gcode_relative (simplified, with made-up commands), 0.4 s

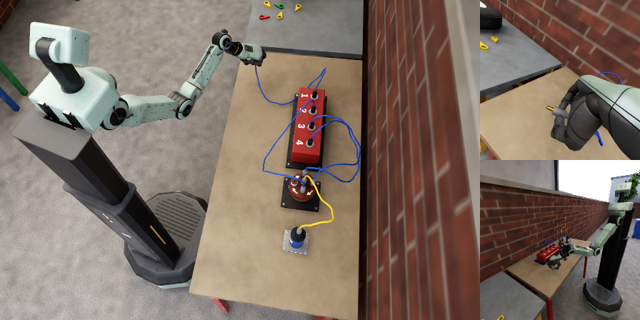R 790 -236 966, 17 -4 -98, 49 -86 12, 3, tips 22 39 128, 24 70 130, 8 52 77, -13 50 70. Base. Camera -394 -768 2345, 42 24 -88, 41 -91 -6

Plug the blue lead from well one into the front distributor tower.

G91 G1 X-50.5 Y-38.7 Z50.2 A-12.1 B8.2 C7.0 S0.0
M100 (thumb) 2.0 8.1 -6.3
M100 (index) 2.2 -7.2 -6.5
M100 (middle) 0.0 2.2 -1.0
M100 (ring) 0.0 1.9 -0.6
